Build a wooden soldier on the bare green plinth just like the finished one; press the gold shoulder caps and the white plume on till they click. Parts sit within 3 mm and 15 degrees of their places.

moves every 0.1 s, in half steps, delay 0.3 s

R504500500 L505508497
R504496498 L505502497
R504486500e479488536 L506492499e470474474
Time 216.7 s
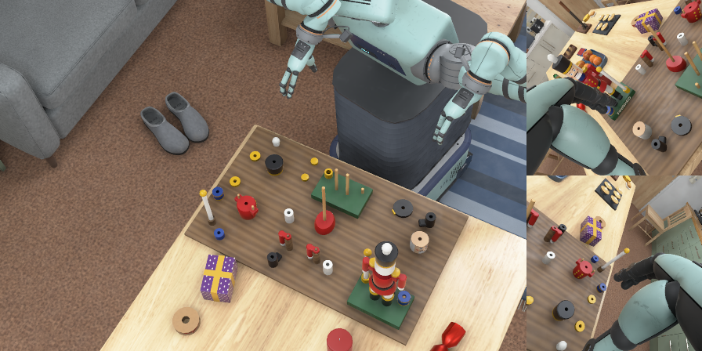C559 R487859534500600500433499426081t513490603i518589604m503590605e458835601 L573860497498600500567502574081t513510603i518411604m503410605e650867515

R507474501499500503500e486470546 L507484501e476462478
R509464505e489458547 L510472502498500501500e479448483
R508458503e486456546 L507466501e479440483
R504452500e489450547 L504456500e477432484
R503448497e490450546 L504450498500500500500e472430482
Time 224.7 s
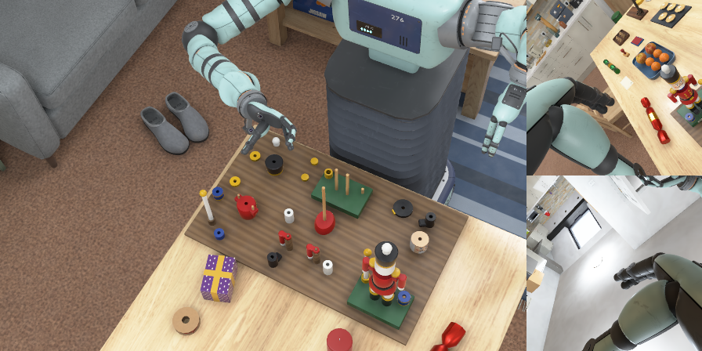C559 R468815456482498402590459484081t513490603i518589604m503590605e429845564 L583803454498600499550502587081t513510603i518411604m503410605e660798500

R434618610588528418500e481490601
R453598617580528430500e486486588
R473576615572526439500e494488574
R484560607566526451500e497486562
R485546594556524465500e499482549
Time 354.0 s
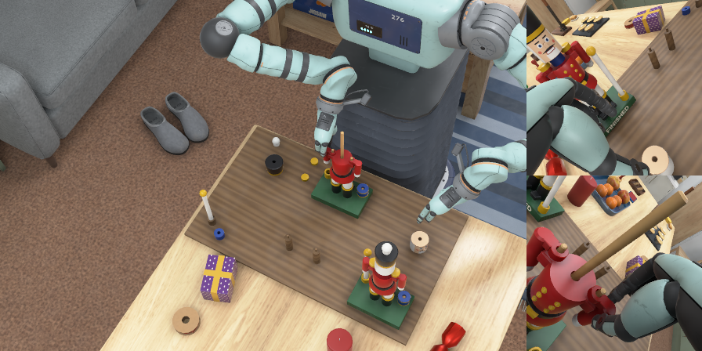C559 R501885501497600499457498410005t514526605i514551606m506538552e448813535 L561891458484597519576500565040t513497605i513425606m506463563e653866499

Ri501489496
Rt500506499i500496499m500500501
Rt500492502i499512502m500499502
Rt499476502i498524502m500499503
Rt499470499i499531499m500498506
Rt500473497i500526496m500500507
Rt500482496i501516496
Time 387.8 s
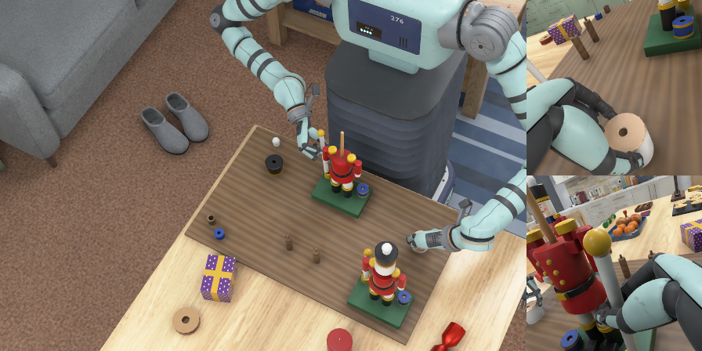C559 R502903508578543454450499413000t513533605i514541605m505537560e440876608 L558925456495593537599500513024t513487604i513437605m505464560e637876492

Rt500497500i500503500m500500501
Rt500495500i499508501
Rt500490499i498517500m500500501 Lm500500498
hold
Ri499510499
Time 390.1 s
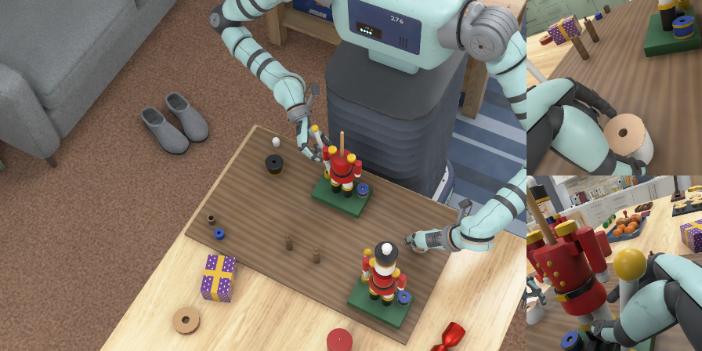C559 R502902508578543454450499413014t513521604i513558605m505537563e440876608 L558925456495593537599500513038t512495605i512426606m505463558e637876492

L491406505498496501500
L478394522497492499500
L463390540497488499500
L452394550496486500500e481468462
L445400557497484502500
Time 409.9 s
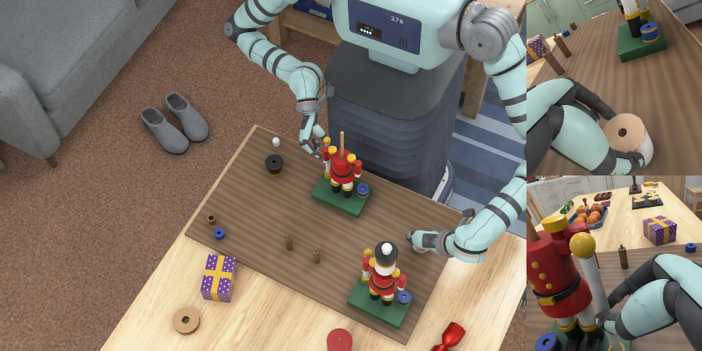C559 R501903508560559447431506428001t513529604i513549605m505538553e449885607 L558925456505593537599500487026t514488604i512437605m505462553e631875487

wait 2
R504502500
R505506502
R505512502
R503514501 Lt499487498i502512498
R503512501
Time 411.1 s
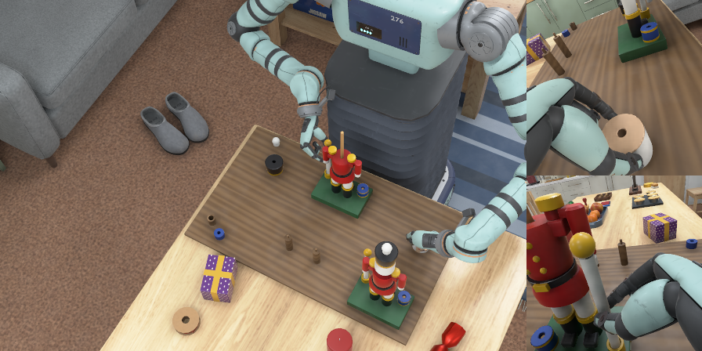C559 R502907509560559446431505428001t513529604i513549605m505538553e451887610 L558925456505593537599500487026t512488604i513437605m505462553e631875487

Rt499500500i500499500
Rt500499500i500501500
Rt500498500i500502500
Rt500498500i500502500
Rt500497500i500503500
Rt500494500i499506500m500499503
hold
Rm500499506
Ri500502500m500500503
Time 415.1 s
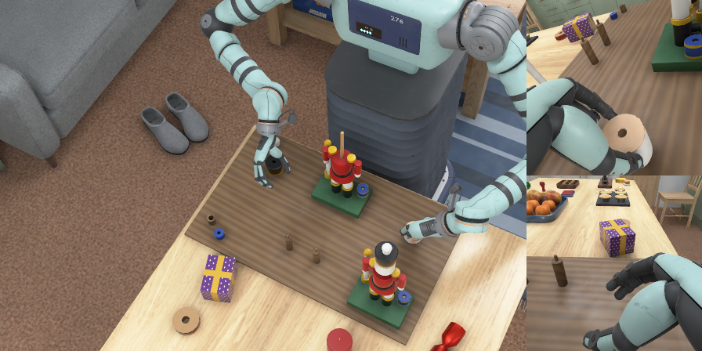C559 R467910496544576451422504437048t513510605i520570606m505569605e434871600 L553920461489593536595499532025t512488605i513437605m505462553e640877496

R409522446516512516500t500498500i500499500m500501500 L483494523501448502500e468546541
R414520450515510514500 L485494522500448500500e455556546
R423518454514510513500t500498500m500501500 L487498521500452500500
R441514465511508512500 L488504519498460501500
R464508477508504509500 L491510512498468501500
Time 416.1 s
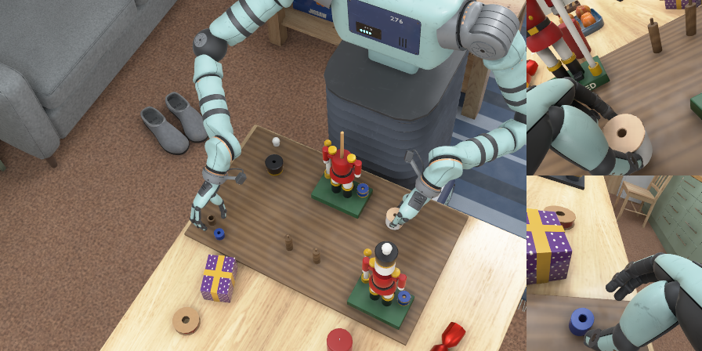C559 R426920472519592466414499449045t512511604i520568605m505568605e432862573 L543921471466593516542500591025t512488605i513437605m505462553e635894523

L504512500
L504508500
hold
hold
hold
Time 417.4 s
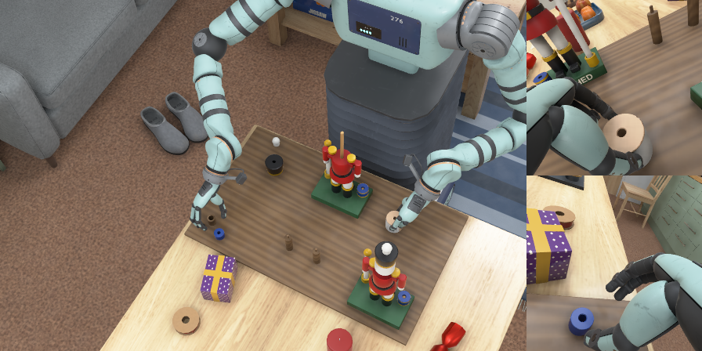C559 R427920473519592466414499450045t512511604i520568605m505568605e432862573 L543925471466593516541500591025t512488605i513437605m505462553e634894525

R513532490t500505500i500495500m500495500
R512524493t500504500i500495500m500495500
R510518497t500504500i500495500m500495500
Rt500504500i500496500m500495500
R505502502501500497500t500504500i500496500m500495500
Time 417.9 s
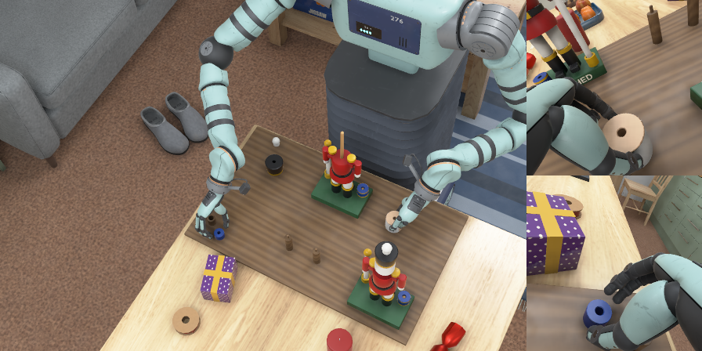C559 R428928469520592466414500450035t513515604i520563605m505563605e436865569 L543925471466593516541500591025t512488605i513437605m505462553e634894525

Rt500504500i500496500m500495500
R506498503500500500500t500504500i500496500m500495500
Rt500504500i500496500m500495500
Rt500501500i500499500m500499500
Rt500505499i500499500m500499499 Lt502487498
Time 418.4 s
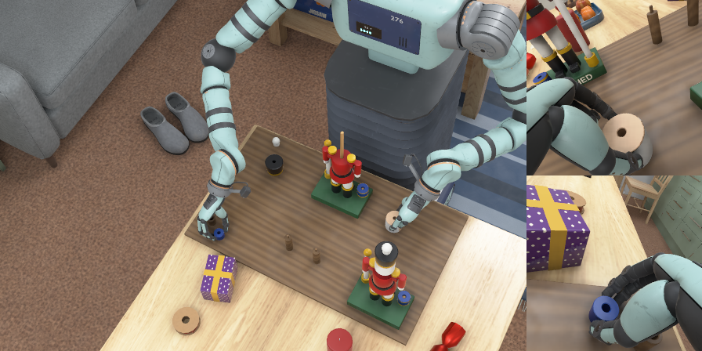C559 R429930469520592467414501450023t513521605i520556605m505556605e437867568 L543925471466593515541500591025t512488605i513437605m505462553e634894525

Rt501510498i499497499m500497498
Rt501512497i499495499m500495498 Lt501489498i501511498
R505492502t501510497i499495498 Lt500495500i501505500
R506480503t501511497i499493498m500494498 Lt499500500i500499500
R529456511500492500500 Lt499501500i500499500
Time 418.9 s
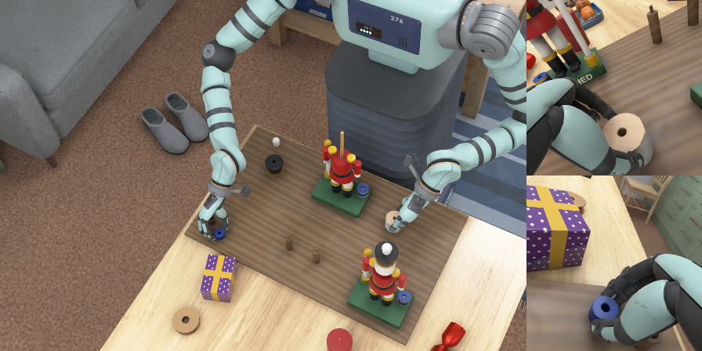C559 R429930469520592466414501450020t513522605i520555606m505554605e437867568 L543925471466593515541500591025t513488604i513437605m505462553e634894525

R561432518500482500500 Lt500501500i500498500
R578418525500476500500e471462519 Lt500502500i500498500
R587414529500472500500e471456514 Lt500505500i500495500
R589414528502472499500 Lt500509500i500490500m500501504
R589414528502472499500 L504500500t500507500i500490500m500500505
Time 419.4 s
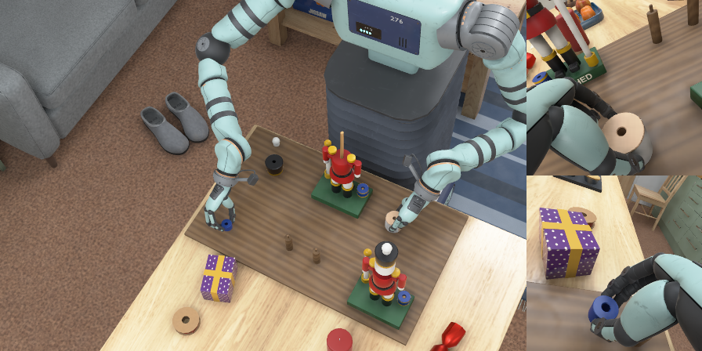C559 R437919471523592468418500442020t513523604i520555605m506554605e434864571 L543925471466593516541500591029t513490605i513435605m505462553e634894525

R589412528502472499500 L508488498m500500505
R589414528502472499500 L513472495m500500505
R591414527502470499500 L515468494500512500500m500500504
R591412527502470499500 L510472494500526500500m500500504
R590412525502472499500 L505482493500538500500m500500502
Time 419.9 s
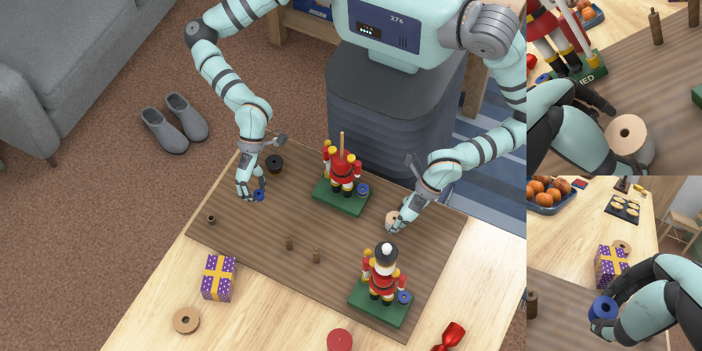C559 R460895479530592474436500423019t513523604i520555605m506554605e428853574 L544923471466593515541500591042t512498605i513424605m505463558e635894525

R590412525502472499500e493450479 L499492494501548502500
R591412527502472499500e497444474 L497498495501552502500
R591412527502472499500 L497498495501552502500
R589412528501472497500 L497496495500550500500
R587416527501472497500 L497496495500550500500e462480434
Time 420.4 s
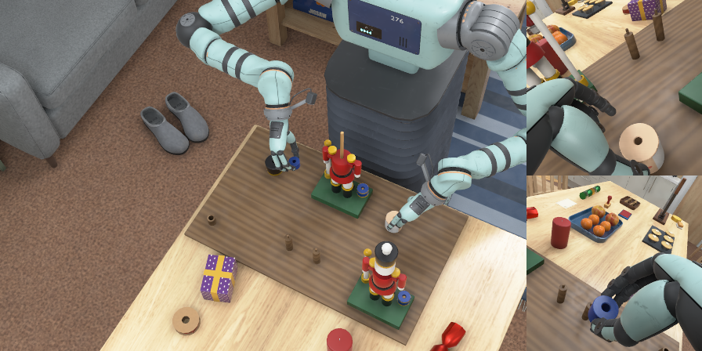C559 R483871486535592483458500409019t513523604i520555605m506554605e426841567 L545918469473593525568500573042t513498605i513423605m505463562e641886512

R577432523502476499500 L495496496501552502500
R565450518502480499500 L495494496501552502500
R552470514502484499500 L496496498500550500500
R535492510500490500500 L496496498500550500500
R520512507 L495496498500550500500
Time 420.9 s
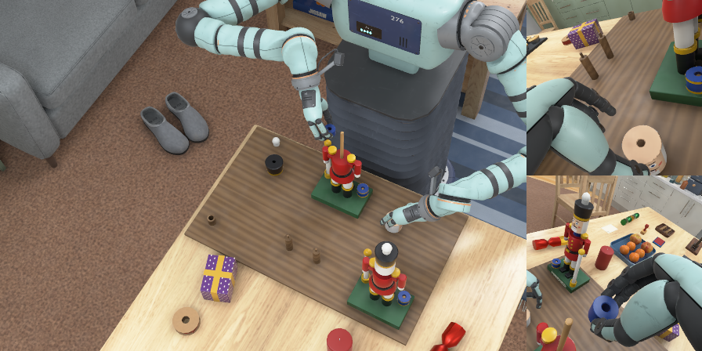C559 R504850493538592493481500402019t513523604i520555605m506554605e430824555 L543917468488593535595500531042t513498605i513423605m505463562e639877496

R509524504 L495496498500550500500
R505524502 L495496498502548499500
R505518502 L496496498500544500500
L499498498500532500500
R508502502 L501498502500518500500
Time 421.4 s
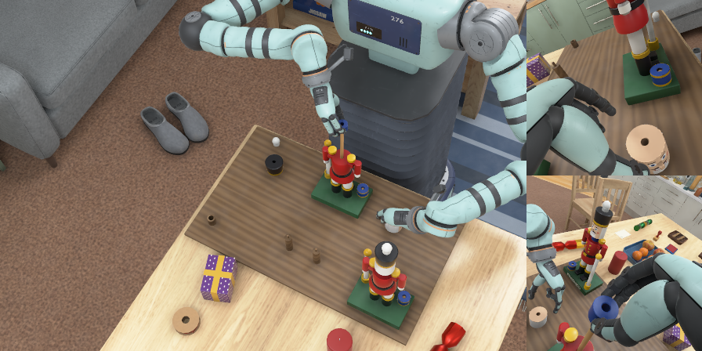C559 R510852495539592495487500401019t513523604i520555605m506554605e432823551 L542916467506593537599500483042t513498605i513423605m505463562e628873484

L504498502500508500500
L503500501
hold
hold
R504502500499500503500 L506518510500510500500t500499500i500501500e464514497
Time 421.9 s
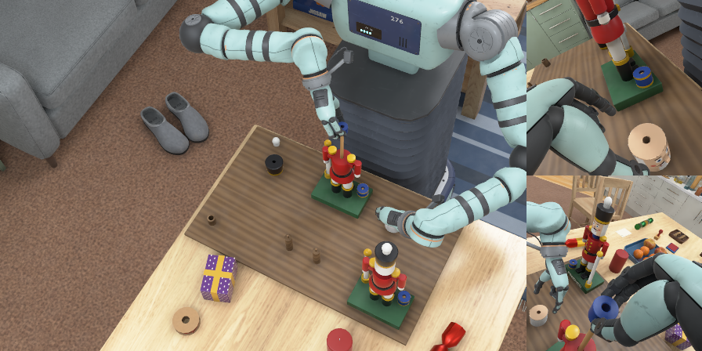C559 R510853495539592495487500401019t513523604i520555605m506554605e432825551 L541915466514593535593500462042t513498605i513423605m505463562e621871479

R504504500498500505500 L508534518500520500500t500496500i500504500
R507508501t500512497m499494498 L509536520501522502500
R507516501 L509532516498520501500t500496500i500504500
R505534502501500502500 L508526514t500497500i500505500
R505552502t501512497 L507518508500502500500t500497500
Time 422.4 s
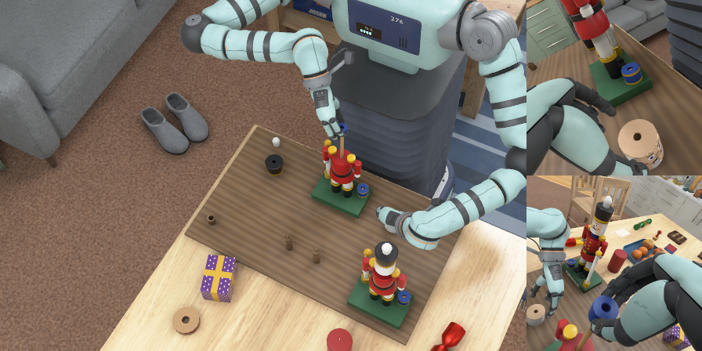C559 R510854495537593494487499401019t513523604i520555605m505554605e433825551 L542920469517593533588500453039t513496605i513426605m505463562e619873479

R505570502 L505510504t500497500i500505500
R505584502 Lt500496500i500505500
R506582503 Lt500496500i500505500
R506570503 Lt500496500i500505500
R505546502 L504500502t500496500i500505500
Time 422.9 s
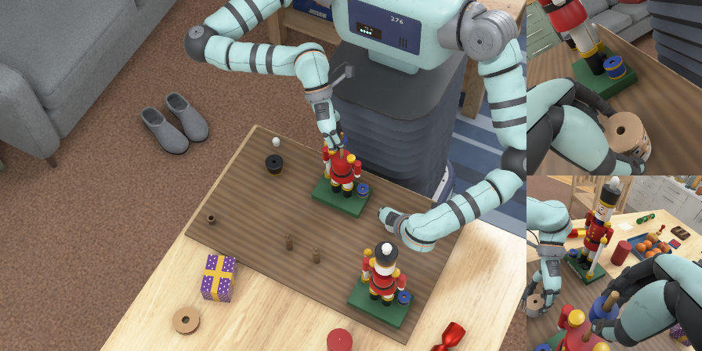C559 R510868495536593495487499401019t512523604i520555605m505554605e433835552 L543925471520593532585500447031t512492605i513432605m505463562e617876481

R505524502 Lt500498500i500503500
Lt501493499i501507499m500500499
Lt501488499i501511498m500500497
R505500502 Lt501488499i501512498
Lt501486498i501513497m500500497
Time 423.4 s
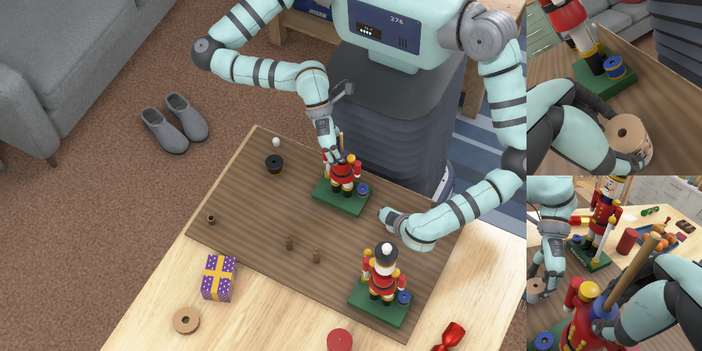C559 R510881495536593495487499401019t512523604i520555605m505554605e434849555 L543925471520593532585500447027t512489605i513436606m505463562e617876481

Lm500500497
hold
Lm500500497
L503498501
hold
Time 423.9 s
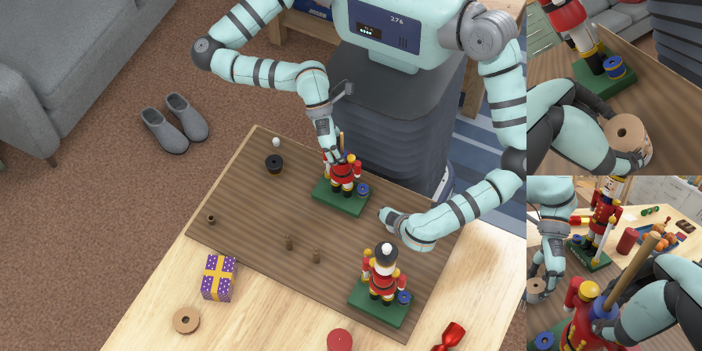C559 R510882495536593494487499401019t512523604i520555605m505554605e434849556 L543925471520593532585500447025t513488605i512437605m505463558e617876481

Lt500487498i502513498m500500498
L504500502
hold
Rt501506499i500497499m500497499 Lm500499498
Rt501500500i500499500m500499500
Rt500499500i500501500m500501500
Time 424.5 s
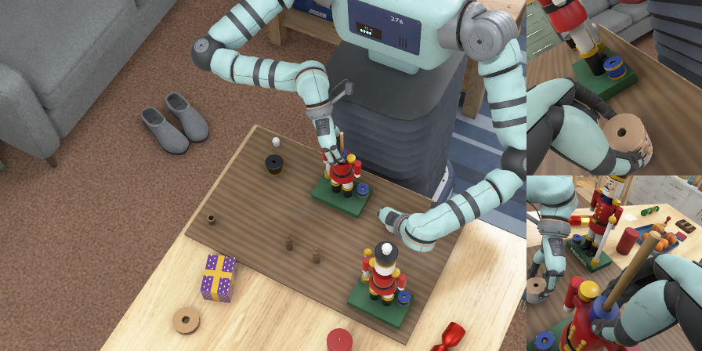C559 R510882495536593494487499401019t512523604i520555605m505554605e434849556 L543925471520593532585500447025t513488604i513437605m506463554e617876481

Rt500499500i500502500m500502500
R505500502t500498500i500503500m500503500
Rt500497500i500503500m500503500
Rt500492500i500508500m500509500
Rt500494500
hold
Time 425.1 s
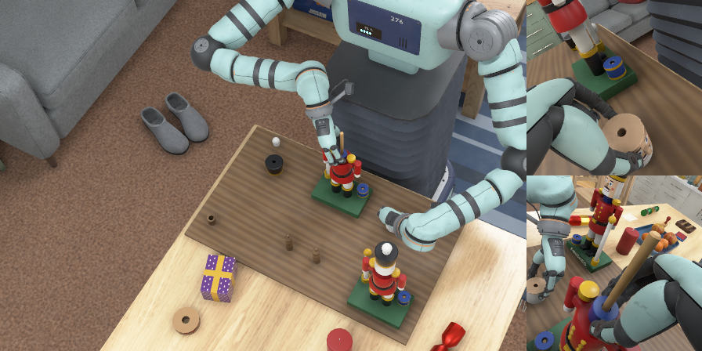C559 R510882495536593495487499401024t512520605i520557605m505556605e434849556 L543925471520593532585500447026t512488604i513437605m506462552e617876481

Rm501502500
hold
hold
hold
hold
R504494502
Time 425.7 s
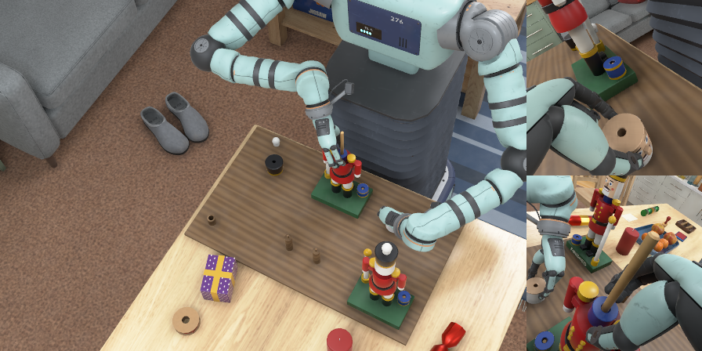C559 R510882495536593494487499401039t512514605i520565605m506565605e434849556 L543925471520593532585500447026t512488604i513437605m506462552e617876481

R499484503
R496476505
R493468504
R495470503
hold
R505496502
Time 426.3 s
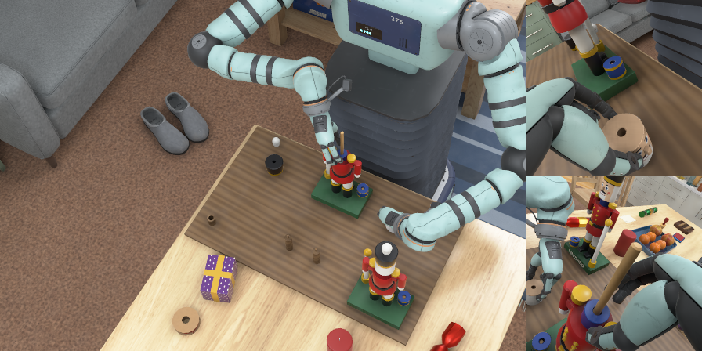C559 R508878495536593494487499401039t512514605i520565605m506565605e433846556 L543925471520593532585500447026t512488604i513437605m506462552e617876481

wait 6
Rt500499500i500501500
Rt500494501i498507501m499492496
Rt500486501i496515501m499480483
Rt500480499i495520499m499474468
Rt501482498i495517498m500481465
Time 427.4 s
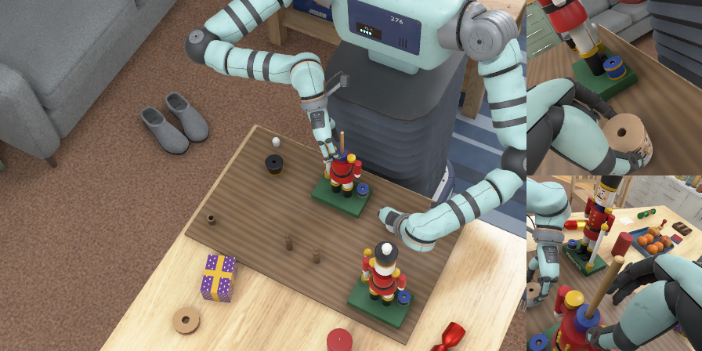C559 R507875495536593494487499401039t512514605i520565605m506565605e432843556 L543925471520593532585500447026t512488604i513437605m506462552e617876481

Ri498510498m500492475
Ri498504499m501498490
Rm501500495
hold
R498508504t500509501i499495501m500500498 L503494501
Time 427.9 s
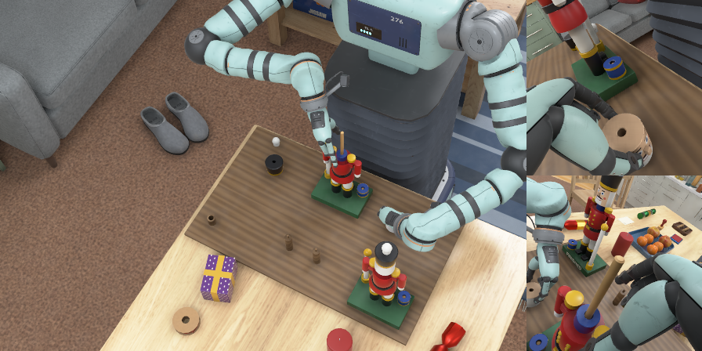C559 R507875495536593494487499401059t513491604i514588604m505537567e432843556 L543925471520593532585500447026t512488604i513437605m506462552e617876481

R481522511499500503500t499510501i499495501 L503484501
R455540518501500506500t500507501i500495501 L500466504500498500500
R431558525502500508500t500503500i500498500 L497446506500494500500
R419566532501500511500i500501499 L490424510500488500500
R419568539501500511500t500501500 L484402516501480502500
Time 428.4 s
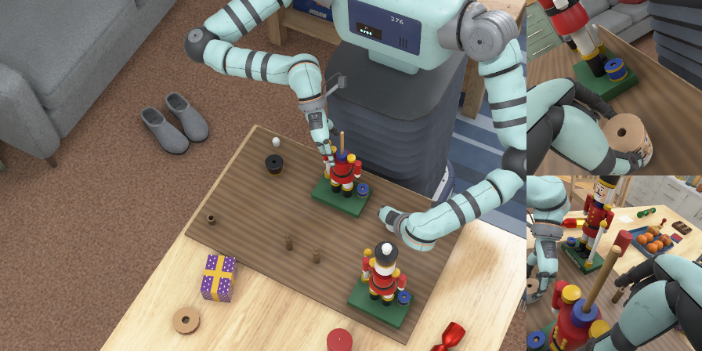C559 R505877496536593494487499401051t513497605i513582606m505537563e431844559 L543923471520593532585500447026t512488604i513437605m506462552e617875480

R422568544503500510500i500503498 L480388521501474502500
R425568547503500510500i500503498 L476384523501472502500t502487498e485460469
R428568552501500511500t500501500i500506499 L473382522503472501500e475458468
R430566556501500511500t500505500i500503499m500500499 L473382522503472501500e470452464
R445562549502500508500t499500500i500506499m500500499 L473386525501470502500e465448462
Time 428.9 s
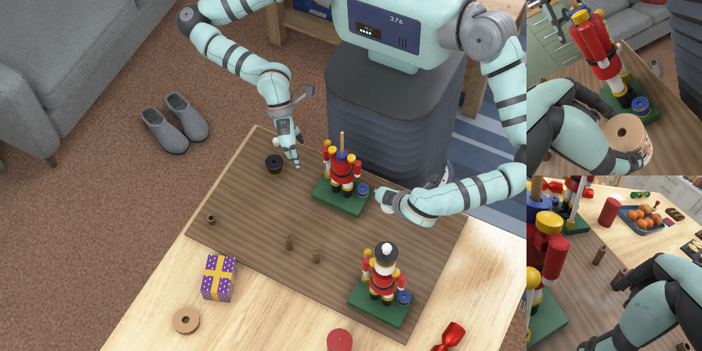C559 R482895505528596496487500401045t513500605i513577607m505537562e423847584 L538900474515593534592500460026t512488604i513437605m506462552e623866476

R466556533t500499500i500501499m500500501 L469392527503466501500e460446463
R485540518502500503500t500498500i500502499m500500501 L467398528503464501500e452444465
R498518508i500501499 L464406530501460502500e447444468
Ri500502499 L461414533501458502500e438440468
Ri500503498 L459420537503456501500e428436470
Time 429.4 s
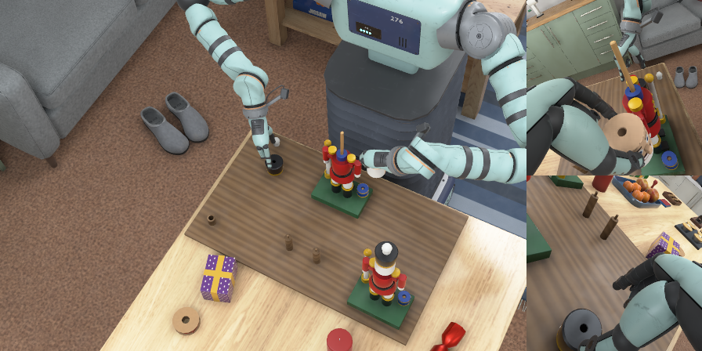C559 R464913518522598497487500401045t513501605i513580607m505537562e423846603 L528868481504593537599500488026t514488604i513437605m506462552e622851468

Rt500501500i500506498 L457430538501454502500
Rt500506501i500502500m500500498 L457440538501454502500
Rt500511501i500496501m500500497 L468466529502464503500
Rt500512500i500493501 L486500515502482503500
Rm500500497 L500522504501494502500t499487498
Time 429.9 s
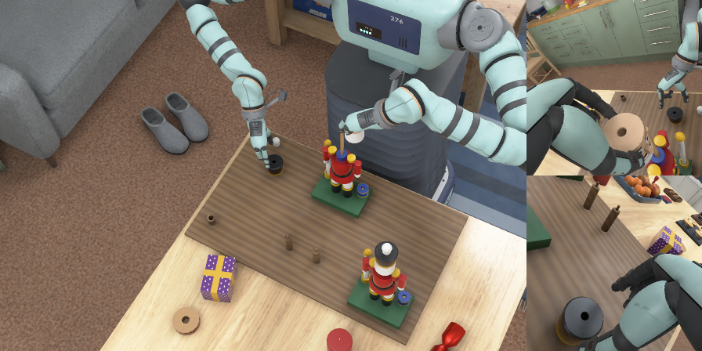C559 R463915519520598498487500401044t513500605i513577607m505537563e423847604 L516845491490593535596500529026t514488604i513437605m506462552e612832461

Rt500491499i500509498m500500502 L504530500
Ri500508497 L504528500
Ri500506498 L505522502
Ri500500499 L505512502
hold
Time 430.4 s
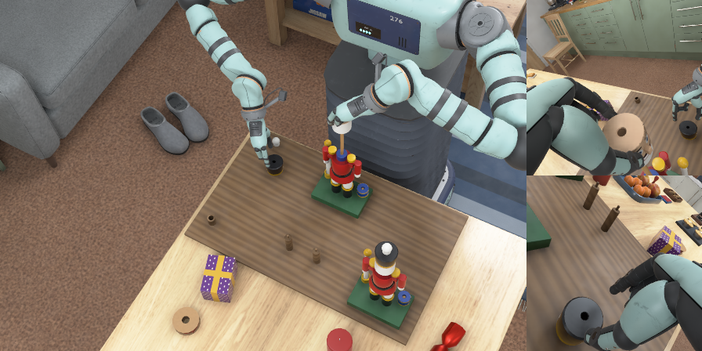C559 R463915519521598498487500401030t513512605i513572608m505537559e423847604 L510844495483593533589501545026t513488604i513437605m506462552e607828460

hold
L504498500
hold
hold
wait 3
R510518501500500500500t500505500i500496500 L506502499500498500500
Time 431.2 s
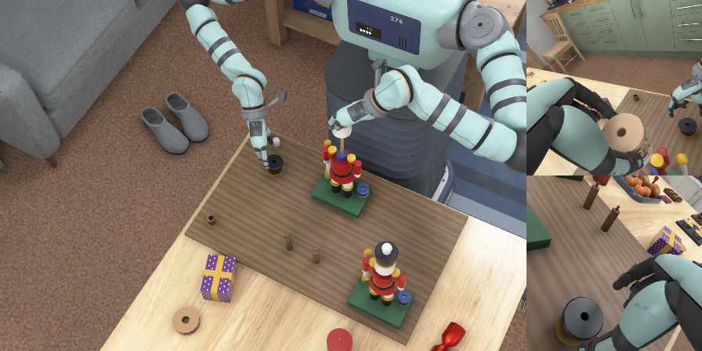C559 R463915519521598497487500401045t513500604i513579606m505537562e423847604 L510848495483593533590501544026t512487604i513437605m506462552e607830460

R514538501 L506504499
R514542501t500505500i500496500 L504508500
R513536502t500504500i500496500 L504512502500500500500
R513528502t500504500i500496500 L505522502
R510518501i500496500 L504536500
R507510501t500503500i500496500 L504558500t502487498e476556507
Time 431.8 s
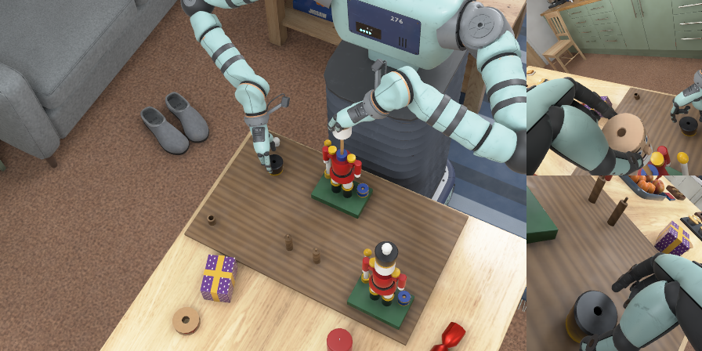C559 R464921518521598497487500401039t513504604i513575606m505537562e425852603 L510849494483593533589500545026t512487604i513437605m506462552e607831460

Rt500503500i500496500 L504574500e479570512
Rt500504500i500495500 L505572502500500500500e482564513
Rt500504500i500495500 L505560502
Rt500499500i499500500 L504540502
Rt500504500i500496500 L504520500
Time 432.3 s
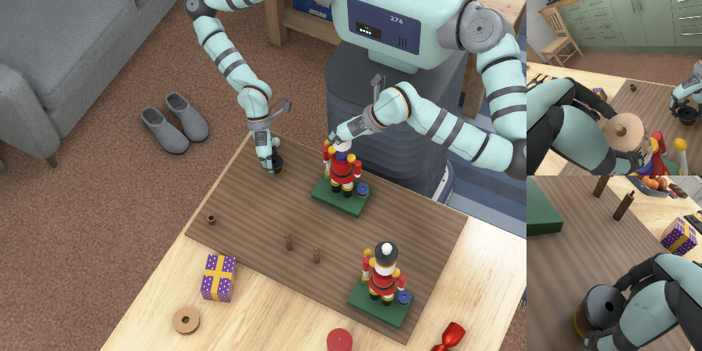C559 R465926518521598497487500401031t513509604i513569606m505537562e426856603 L511864494483593533589500545026t513487604i513437605m506462552e609842462

Rt501510499i501491499m500500497 L504508500
Rt501513498i501488498
hold
Rt501513498i501487498m500500497
R506498503 Lt500489499i501512498
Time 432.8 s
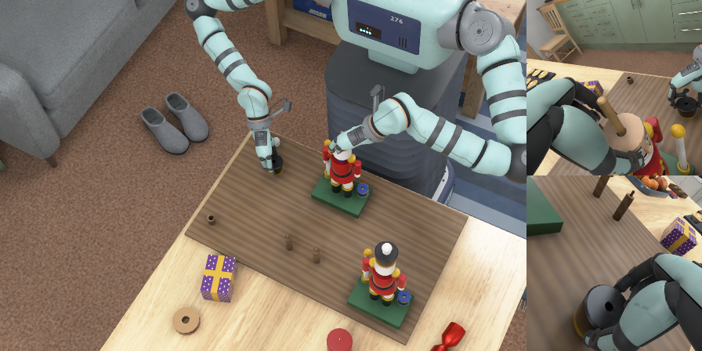C559 R465926518521598497487500401028t513511604i513567606m505537561e426856603 L511872494483593533589500545026t513487604i513437605m506462552e610849464

R506480503m500500497 Lt500495500i500505500
R505456502m500500497 Lt500501500i500499500
R510426497 Lt500501500
R515400489500502500500 Lt500502500i500498500
R525392479500504500500m500501498 Lt500502500i500498500
R535398469502504499500 Lt500504500i500495500m500500501
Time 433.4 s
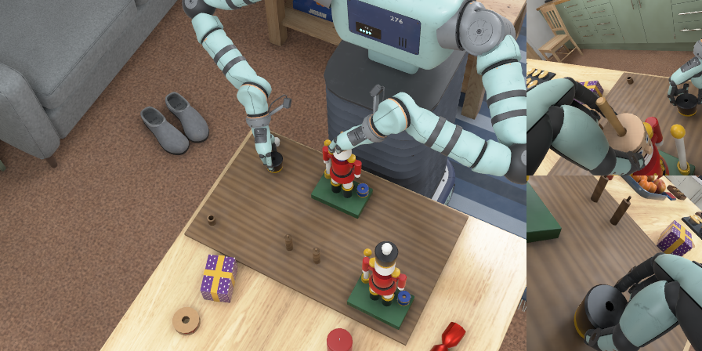C559 R465921518521598497487500401028t513511604i513566605m505537556e425853603 L511872494483593533589500545027t513489605i513436606m506462552e610849464

R545404454502506499500 Lt500508500i500490500m500501504
R552410445500508500500 L504498500t500506500m500501505
R559410446500508500500 L506484494m500500505
R562408451500510500500 L511470487m500500505
R564408459500510500500e513452417 L534480467499496498500m500500505
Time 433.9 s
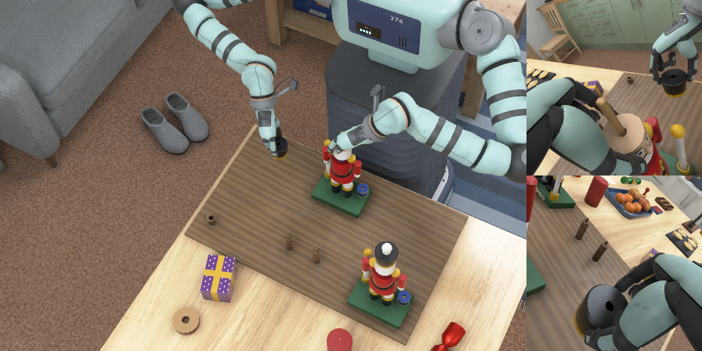C559 R472893511521598496483500401028t513512604i513566605m505538553e421842592 L511872494483593533589500545035t513493605i513430606m506462553e610849464

R565406465500510500500 L562504447496492498500m500501504
R569404475500510500500 L583528432496490498500t499500500
R572404482500510500500 L595544428496488498500
R572404489500510500500 L600550429494486497500e577506539
R571404496500510500500t499513498 L601552431494486497500
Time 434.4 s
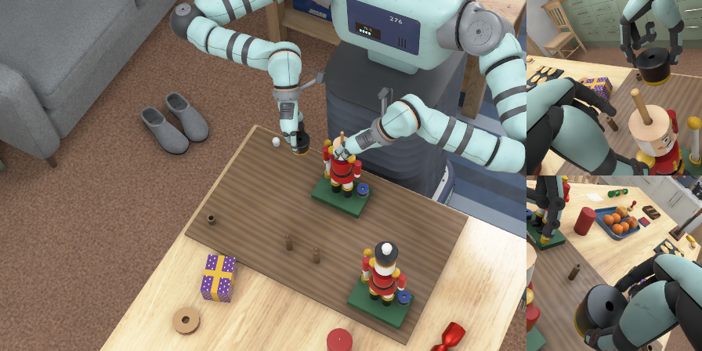C559 R487868498520598494474500403028t513512604i513566605m505538553e425830565 L517869487484594531588499548041t513497605i513424606m506463561e619844465

R564420500500508500500 L603552435494486497500
R557446502499508498500 L606552440494486497500
R541486504 L599550448495486496500
R527524503500502500500t502513499 L589544459495488496500
R514540501 L559528474496492498500
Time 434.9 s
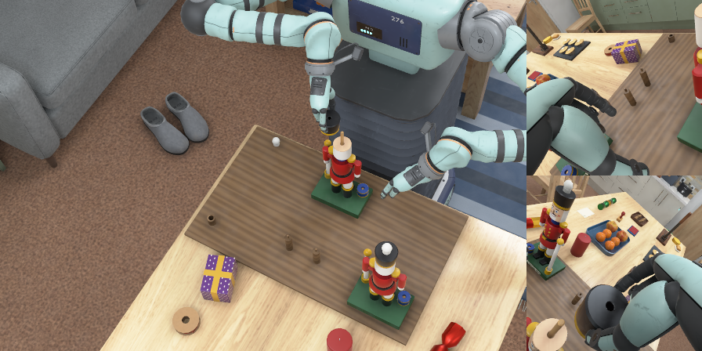C559 R505843495519598493465500406028t512512604i513566605m505538553e438804547 L544882467483595525581500558041t512497605i513424606m506464562e648840479

R507538501 L525510491
R504524502
R504508502
hold
hold
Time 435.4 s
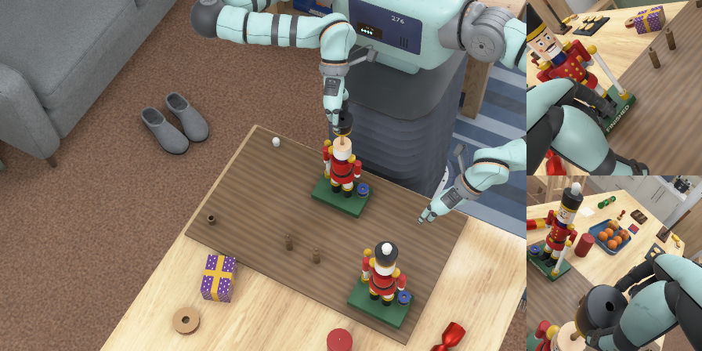C559 R510848495519598492462500407028t512512604i513566605m505538553e443804542 L561891457483597520576500565041t512497605i513424606m506464562e658832488

R508502502502500499500
R508504502
R506508503
R505512504
R506524503
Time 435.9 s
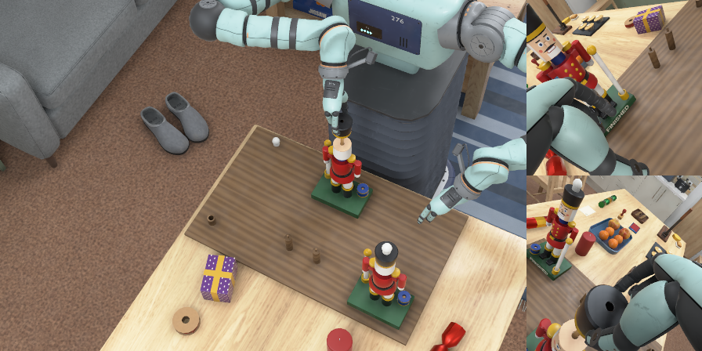C559 R510849495519598492462500407028t512512604i513566605m505538553e443805542 L561891458483597520576500565041t512497605i513424606m506464562e658832488

R507536501e475558509
R505546502
R505550502
R506534503
R506516503
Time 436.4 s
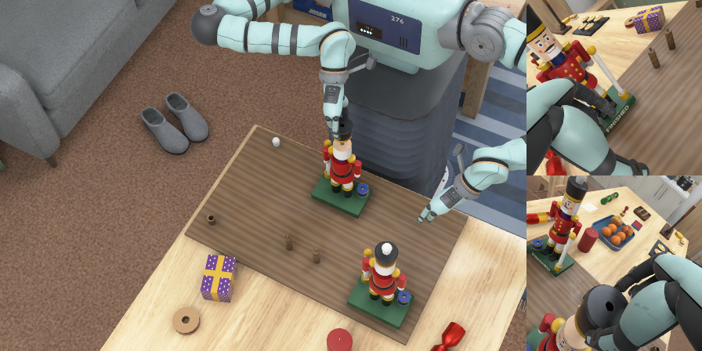C559 R510855495520598493463500407028t512512604i513566605m505538553e442810541 L561891458483597520576500565041t512497605i513424606m506464562e658832488

hold
hold
hold
hold
Rt502510499i501490499
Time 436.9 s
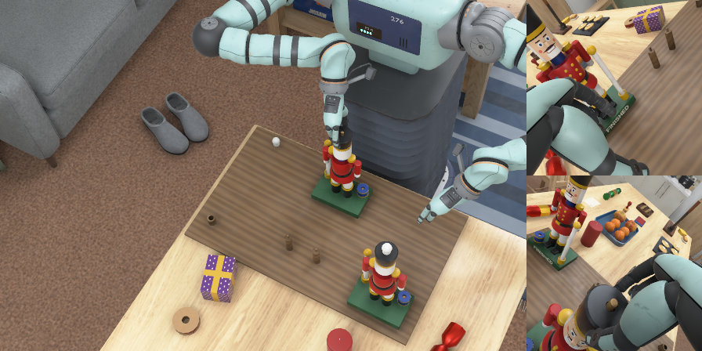C559 R510863495520598493462501407028t512512604i513566605m505538553e442817540 L561891458483597520576500565041t512497605i513424606m506464562e658832488

Rt500503500i500497500
Rt500499500i500501500
Ri500501500
Rt500498500i500502500
Rt500498500i500502500
Rt500494500i500505500m500500501
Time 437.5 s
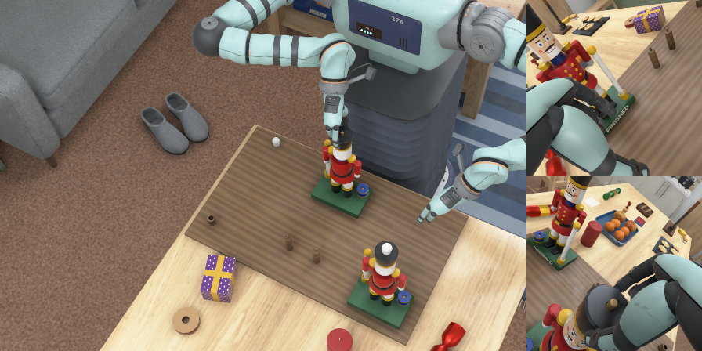C559 R510863495520598493462500407030t512510605i513568605m505538553e442816540 L561891458483597520576500565041t512497605i513424606m506464562e658832488

Rt500493500i500506500m500499504
Rt500495500i500505500m500500505
Rm500500505
Rt501499500m500500505
Rm500499504
R505498502
R504488502
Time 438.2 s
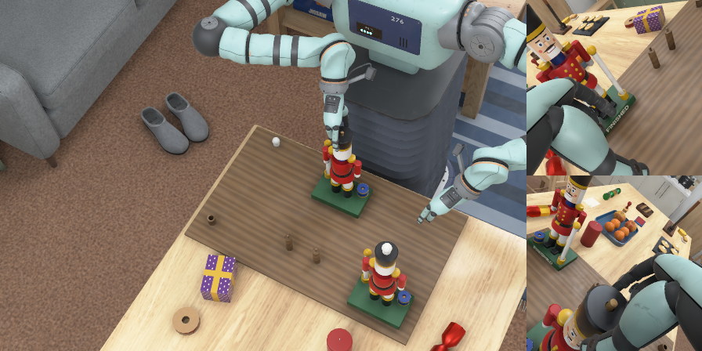C559 R510863495520598493462500407040t512503605i513575605m505537557e442816540 L561891458483597520576500565041t512497605i513424606m506464562e658832488

R502478503m500500501
R500468504
R500464504
R502476503
hold
